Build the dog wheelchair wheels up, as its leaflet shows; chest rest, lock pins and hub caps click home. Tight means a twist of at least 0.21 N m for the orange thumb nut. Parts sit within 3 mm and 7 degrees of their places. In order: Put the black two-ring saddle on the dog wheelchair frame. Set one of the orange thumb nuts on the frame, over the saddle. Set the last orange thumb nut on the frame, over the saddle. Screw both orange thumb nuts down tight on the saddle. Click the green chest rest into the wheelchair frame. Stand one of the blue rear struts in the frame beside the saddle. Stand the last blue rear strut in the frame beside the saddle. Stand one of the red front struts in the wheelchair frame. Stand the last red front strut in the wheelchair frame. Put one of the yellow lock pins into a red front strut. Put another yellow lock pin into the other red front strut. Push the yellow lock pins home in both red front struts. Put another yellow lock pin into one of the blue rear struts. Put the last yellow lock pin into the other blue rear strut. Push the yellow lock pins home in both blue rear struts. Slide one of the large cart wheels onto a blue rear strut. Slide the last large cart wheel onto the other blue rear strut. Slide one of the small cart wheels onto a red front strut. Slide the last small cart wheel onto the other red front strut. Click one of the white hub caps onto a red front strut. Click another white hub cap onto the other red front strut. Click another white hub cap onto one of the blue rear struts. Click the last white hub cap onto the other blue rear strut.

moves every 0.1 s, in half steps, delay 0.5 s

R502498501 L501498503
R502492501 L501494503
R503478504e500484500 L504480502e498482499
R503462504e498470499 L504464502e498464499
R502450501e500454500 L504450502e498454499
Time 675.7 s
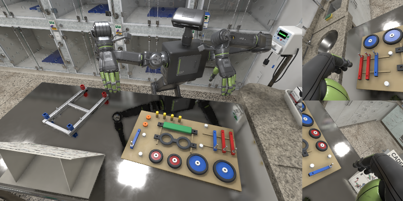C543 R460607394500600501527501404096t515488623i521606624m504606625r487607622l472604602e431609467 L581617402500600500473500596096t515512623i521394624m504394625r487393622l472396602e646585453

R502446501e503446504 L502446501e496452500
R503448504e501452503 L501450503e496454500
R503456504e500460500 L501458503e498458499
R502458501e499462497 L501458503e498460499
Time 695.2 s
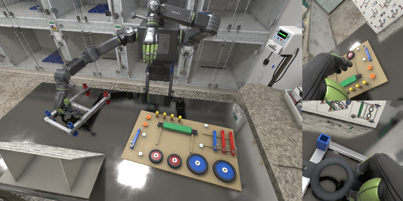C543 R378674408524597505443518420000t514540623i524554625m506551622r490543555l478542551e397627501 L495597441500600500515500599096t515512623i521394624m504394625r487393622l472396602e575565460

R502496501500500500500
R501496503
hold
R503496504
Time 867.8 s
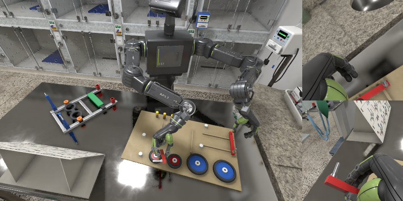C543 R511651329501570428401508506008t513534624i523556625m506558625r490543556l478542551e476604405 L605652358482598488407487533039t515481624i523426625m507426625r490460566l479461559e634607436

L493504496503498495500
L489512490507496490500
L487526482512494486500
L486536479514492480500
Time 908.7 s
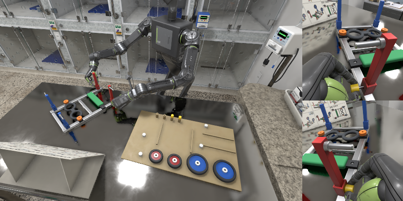C543 R401672472548570448427500432002t513535624i516559626m506545563r490543556l478542550e434652579 L441673429452573548573503569002t513466624i516442626m506455563r490457556l478458551e554639452

R501498503t500498500i500502500 L501498503t501502500i500498500
R501498503t500496500i500504500 L504498502t500503500i499496500
R496498507t500494500i499507500m500500502r500499502l500499501 L508498497t501506500i499492499m500500502r500501502l500501501
R491498513t501494500i499506499m500498506r501497503l501498505 L511498492t502506500m500503504r500503503l501502505
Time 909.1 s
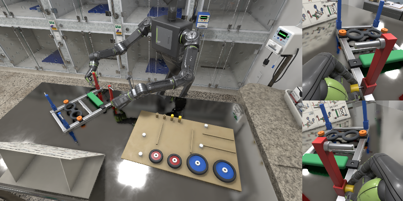C543 R401672473548570448427500432003t513535624i516559626m506545563r490543556l478542550e434652580 L441673429452573548573503569002t512466624i516442626m506455563r490457556l478458551e554639452

R489498521t502497500i500503499m500499504r500498506l500499504 L515498488t502503500i500496500m500500505r500502506l500501503
R489498526m500498505r500499504l501499505 L521496486t501500500m500500504r500501504l501502503
R502498526m500498504l501499504 L522496493i500501500m500498505l501502503
R518498522m500499504r500500502 L522496505m500500506r500500502
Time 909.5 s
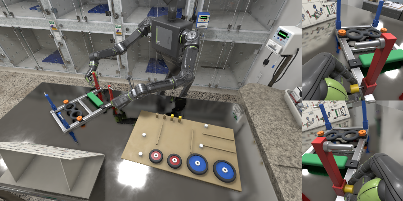C543 R401672473548570448427500432008t513531624i516562626m506545563r490543556l478542551e433652580 L442673429452573549573503568007t513469624i515438626m506455563r490457556l478458551e554639452

R518498514r500500502l500500502 L520496513r500500502
R514498503m500501502r500500502l500500502 L518496518m500501503r500500502l500500502
R511498497r500500502 L508498515r500500502
R509498496m500501502r500500502 L501498512r500500502
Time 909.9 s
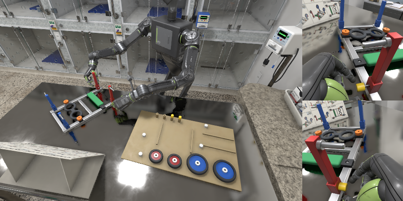C543 R398672477548570448427500432013t514527624i516567625m506543569r490540562l478540556e433653584 L445673426452573549573503568014t514473624i515433626m507456568r490460562l478461556e556639451

R506498496 L495496509l500499501
R506498496i499500501r500500501 L495496511
R509498496 L495496515
R512498495i500500501 L495494518
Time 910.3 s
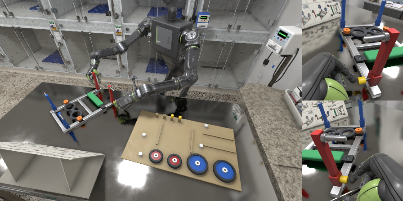C543 R402672479548570448427500432013t514527624i516567625m506543573r490540564l479539559e433654586 L449672429452573548573503568013t514473624i515433625m507457574r490460564l479462559e561640450

R513498491 L495494518
L494492517
R516500490 L493492519i501503500
L491492518
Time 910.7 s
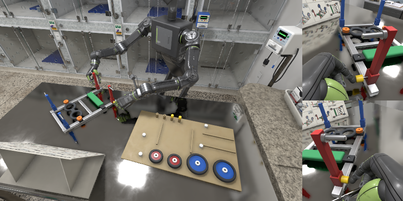C543 R401672479548570448426500432013t514527624i515566625m507543574r490540566l479539560e433654586 L448672430452574548573503569013t514473624i515433625m507457574r490460566l478461560e561639450

L488494519i501504500
R519500489 L486494518501504503500i501505499
L486494520
R520500488i500501500 L486494520501504503500
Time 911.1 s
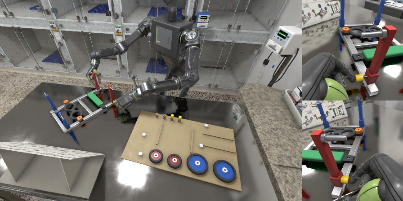C543 R401672478547571447426500433013t515527624i515566625m507543574r490540566l479539560e433654586 L449672430452574547572502569014t514473624i514431626m507457574r490460566l478461560e562639450

R521500486498496499500 L485492521
Li501504500
R522498487i500502501 L486492524
R523498485 L486492527
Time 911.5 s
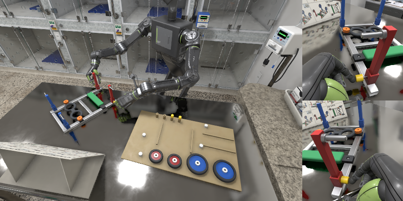C543 R401672478547571447426499433013t515527624i515566625m507543574r490540566l479539560e433654586 L448672430452574547572503570013t514473624i515433626m507457574r490460566l478461560e562639450

hold
Ri500503501 Li502504499
hold
hold
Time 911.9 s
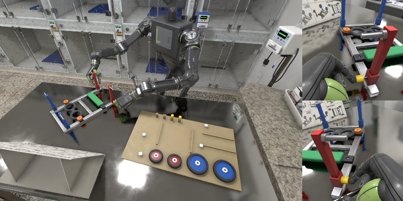C543 R401672478546571447425499434013t514527624i515565625m507543574r490540566l479539560e434655586 L448672430452575546571503570012t514473624i515434625m507457574r490460566l478461560e561639450

R518498491498498499500 L491494518501504503500
R513498497500500500500i501504501 L498494513500502500500e496494498
hold
R513500493 L496492516
R513500491 L495492518
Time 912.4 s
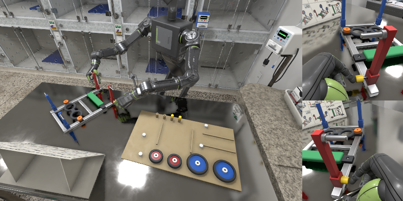C543 R401672478546571447425499434013t514527624i515565625m507543574r490540566l479539560e434655586 L448672430452575546571503570013t514473624i515433625m507457574r490460566l478461560e562639450

L495492518
R516498490i501502501 L493492519
hold
R517500488 L489490517i502504500
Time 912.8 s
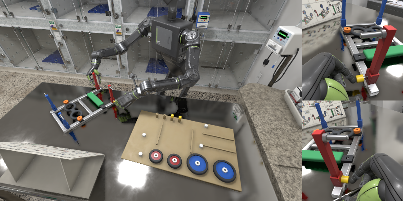C543 R402672479545572447424499435013t514527624i515567625m507543574r490540566l479539560e434655587 L449672430452575545571502571012t514473624i515434625m507457574r490460566l478461560e562638450

hold
R518500487 L486492518
R520500488 L486492518
L486492520
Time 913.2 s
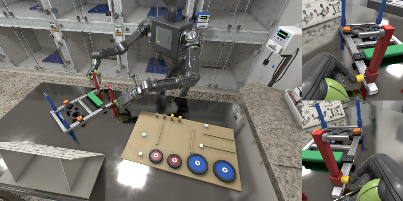C543 R402672478545572447424499435013t514527624i515567626m507543574r490540566l479539560e434655586 L449672431453576545571502571012t514473624i515434625m507457574r490460566l478461560e563638449

R521500486
L486490522i502503499
L487490525i502502499
R522500487i502501500
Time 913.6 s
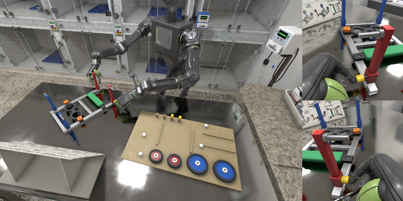C543 R402672478544572447424499435013t514527624i515567626m507543574r490540566l479539560e434655586 L449672431453576545570502571012t514473624i515434626m507457574r490460566l478461560e562638449

hold
L486492522
Li502503500
L487492520
R513500491498498499500i502499500 L494494508501504503500
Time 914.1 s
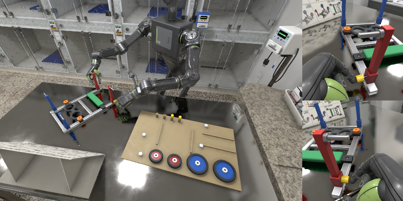C543 R402672478544572447423499436014t514527624i515567626m507543574r490540566l479539560e434655586 L449672431453576545570502571012t514473624i515434625m507457574r490460566l478461560e563638449

R507498495500500500500i502499501 L499498497500502500500
R506498496 L496500498
L494498504
L490498511
L488498514i501500501
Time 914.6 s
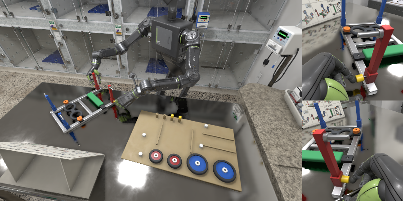C543 R402672478544572446423499436014t515527624i515567625m507544574r490540566l479539560e434655586 L449672430453576545570502571012t514473624i515434625m507457574r490460566l478461560e562638449

R509498496 L486496515i501499501
R513498493 L484494514i500498501
R513500491i500499499 L484494514i500497501
R516500490 L484494514
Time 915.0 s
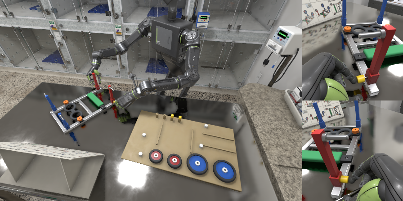C543 R402672478543573446423499436013t515527624i516567626m506543574r490540566l479539560e434655586 L448672429453576545570502571011t514473624i516436625m507457574r490460566l478461560e561638450

R516500490 L486494515501502503500i501496501
R516500490i501498500 Li501495501
R516500490498496499500i501497500 L488494519i501495501
R519500489i501496500 L489494521
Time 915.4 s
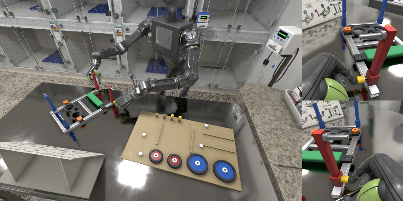C543 R401672478543573446422499437014t515527624i515567626m506544574r490540566l479539560e434655586 L447672429453576544570502572011t514473624i515437625m507457574r490460566l478461560e560638450

Li501496501
R519500489i502495500 L489494521
R520500488 L486494522
hold
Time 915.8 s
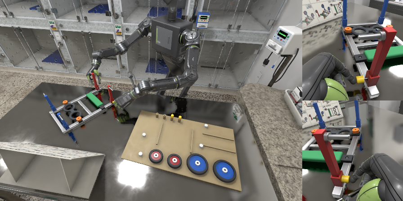C543 R401672478542573446422499437014t515527624i515568625m507544574r490540566l479539560e434655586 L447672429453577544569502572012t514473624i515435625m507457574r490460566l478461560e560638450

Ri502494499 L485494521
R522500487 L483494520
Li502499500
Ri502494499
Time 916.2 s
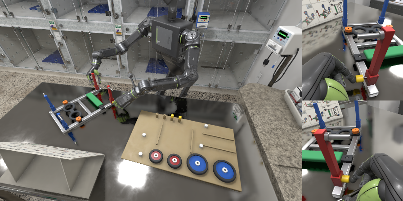C543 R401672478542573446422498438014t515527624i514568626m507543574r490540566l479539560e434655586 L447672429453577543569502572013t514473624i515433626m507457574r490460566l478461560e560638450

hold
Ri502493499
R522500489 L486494522i502500501
R513500491498498499500 L490496515501504503500
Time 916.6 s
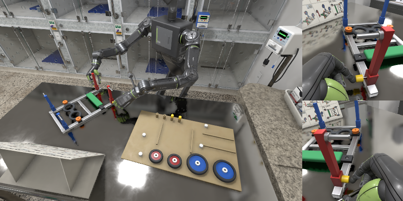C543 R401672477541573446422498438014t515527624i515568626m507543574r490540566l479539560e434655586 L446672429453577543569502573013t514473624i515432626m507457574r490460566l478461560e560637450

R508500493500500500500 L494498508500502500500i502501500
L495498511i502501500
R511500492 L495496518
R513500491i502495499 L496496521
L494494520
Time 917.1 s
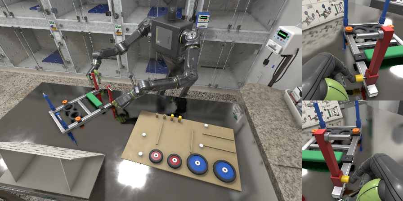C543 R401672477541573445421498439013t515527624i515566625m507543574r490540566l479539560e434655586 L446672429452577543569502573013t514473624i515433626m507457574r490460566l478461560e560637450

R517498493 L493494519
R518498491i502497500 Li502503500
Ri502497500 L491494518
R519500489 L488494519i503504500
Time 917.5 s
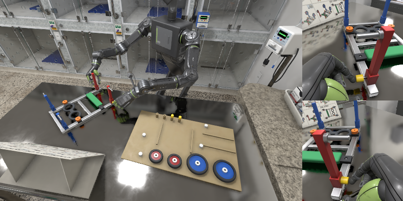C543 R401672477540574446421498439012t514527624i515564625m507543574r490540566l479539560e434655585 L447672429453577542568502573013t514473624i515432626m507457574r490460566l478461560e560637450

Ri502498500 L486496518501504503500i503505500
R520500488
L487496520i503505499
R521500486
Ri502499500 L486494522
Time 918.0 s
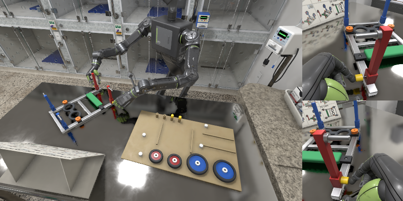C543 R401672477540574446421498439012t515527624i515565625m507543574r490540566l479539560e434655585 L447672429453578542568502573014t514473624i514431626m507457574r490460566l478461560e560637450

L487494525
Ri502500500 Li503505499
hold
Li503506499
Ri502500500 Li503507499
Ri502501501 L488494523
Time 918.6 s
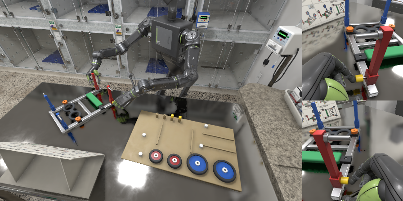C543 R401672477540574446420498440012t515527624i515565625m507543574r490540566l479539560e434655585 L446672429453578541567502574013t514473624i515433625m507457574r490460566l478461560e560637450

R515498492498498499500 L491496513501504503500
R513498497500500500500 L494496508500502500500i503508499
Ri502501501 L495494511500502500500
R513500491 L495494518
L496494521i502504500
R516498490 L494492520
Ri501501500 L492492521i502504500
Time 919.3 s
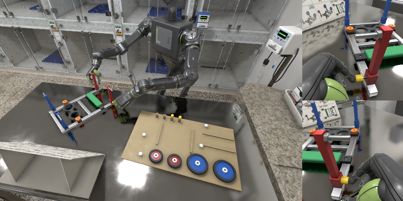C543 R401672477539574445420498440013t515527624i515565625m507544574r490540566l479539560e434655586 L446672429453578541567502574012t514473624i515434625m507457574r490460566l478461560e560637450

R517500488
Ri501501500 L488492519
R517500488
Ri501501501 L486494518i502504499
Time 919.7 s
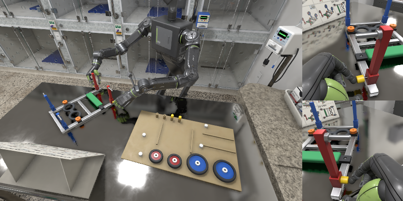C543 R401672477538575445419498441013t515527624i516565626m506544574r490540566l479539560e434655586 L447672429453579540567502575012t514473624i516435626m507457574r490460566l478461560e561637449

R518500487 L486494518
L486494520
hold
R520500488
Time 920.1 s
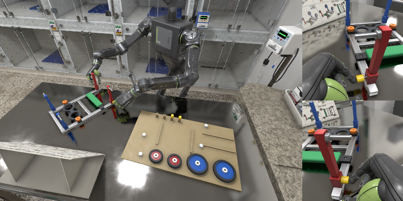C543 R401672477538575445419498441013t515527624i515566625m507544574r490540566l479539560e434655586 L447672430453579540566502575012t514473624i515434626m507457574r490460566l478461560e560637449

R521500486 L488492523i502504498
hold
hold
Ri502500500
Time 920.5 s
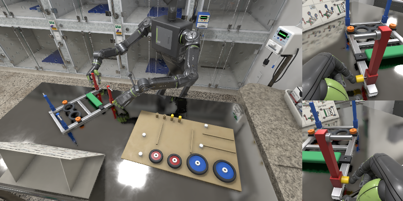C543 R401672477538575445419498441013t515527624i515566625m507544574r490540566l479539560e434655585 L447672429453579540566502575012t514473624i515434626m507457574r490460566l478461560e560637450

Li502504500
hold
R513498493498496499500t500494500i502507500 L493496514t501508500i503496500
R504496500498498499500t500488500i503514500 L498496508500502500500t500512500i503489500
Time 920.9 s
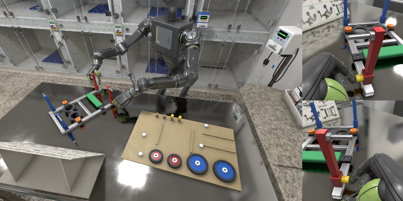C543 R402672476538575445419498441014t515527624i515567626m507544574r490540566l479539560e434655585 L446672430453579540567502575012t514473624i515434624m507457574r490460566l478461560e560637450

R495490509499500502500i503515500 L502494501i503487500
R486472520502500505500i503511500 L507492495t500506500i502489501
R479454532505496507500i500503500 L511490492i500495500e505490496
R478428538508494511500i498497500 L513488493496500498500i498500500
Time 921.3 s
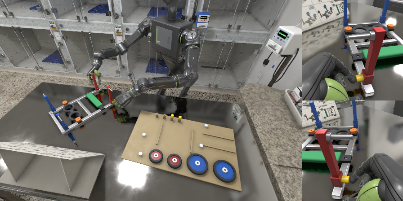C543 R402672476538575445419498441019t514524624i515571625m507544574r490540566l479539560e434655585 L446672430453579540567502575018t515477624i516431625m507457574r490460566l478461560e560637450

R480408539510492516500i497495500 L513488493493500496500i497502500
R491396536511490519500 L513488493488502492500
R503392529513490518500 L513484491484504487500
R523392516513492518500e472438488 L514482494483504485500
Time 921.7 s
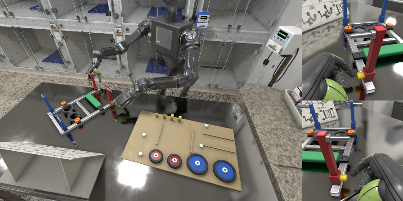C543 R398665481536578448420496440034t514515624i517583625m506544574r490540566l479539560e432653587 L448670429453579540567502574032t515485624i518419625m507457574r490460566l478461560e561636449

R543398504512492520500 L515484497481504484500
R564412490512490520500 L515482497481506484500
R579430477512490520500 L515480497481506484500
R591458466513490518500 L515480497480504483500
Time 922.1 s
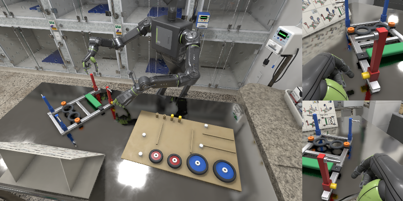C543 R396643488527586457425491434032t514515624i515579625m506544574r490540566l479539560e425642589 L450668427460586533569504573032t515486624i515421625m507457574r490460566l478461560e561633448

R598486458515490519500 L514482498480504486500
R594520456514492521500 L513482500480504486500
R585548460512492520500 L514482498481504484500
R568574467512490517500 L513482500481506484500
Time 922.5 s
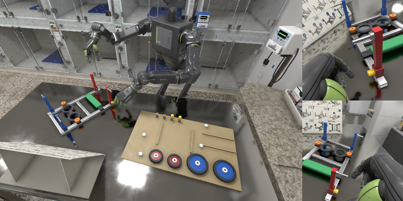C543 R408628486517592466431487429032t514515624i515579625m506544574r490540566l479539560e422631583 L453665425471593523572505570032t515486624i515421625m507457574r490460566l478461560e561628446

R551588474512490517500 L513482502480506483500
R536596482511492519500 L510482503481504484500
R525592490511492519500e514532498 L511484501482504486500
R516572495509494513500e509522500 L509486500488502489500
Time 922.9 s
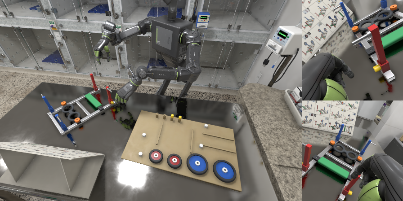C543 R429633476504597478439485423032t514515624i515579625m506544574r490540566l479539560e426630571 L457662424484598507575507566032t515486624i515421625m507457574r490460566l478461560e560624446

R507546499505496507500e506514501 L506490501492502494500
R504522502 L503494504496502495500
hold
R501500503 L501498503
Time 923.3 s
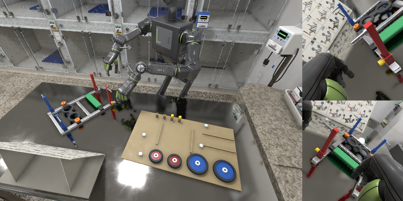C543 R436654473491599486446484417032t514515624i515579625m506544574r490540566l479539560e430638568 L460659423495600494578508562032t515486624i515421625m507457574r490460566l478461560e559620445

hold
hold
hold
hold
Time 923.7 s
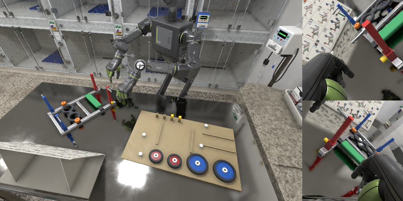C543 R437659472490599487447484417032t514515624i515579625m506544574r490540566l479539560e431640568 L460658423498600491578507562032t515486624i515421625m507457574r490460566l478461560e558619445

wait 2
R499498502 B500503504
B501512515
B502525530
B502537544
B502546555
R511496497501500503500 B503552562
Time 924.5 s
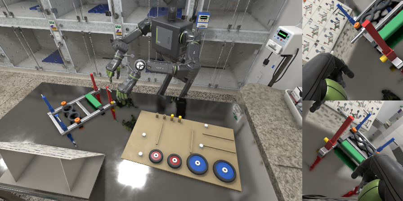C543 R437659472490599487447484417032t514515624i515579625m506544574r490540566l479539560e431640568 L461658423498600491578507562032t515486624i515421625m507457574r490460566l478461560e559619445

B503554565
B502552563
B502546556
B502538545
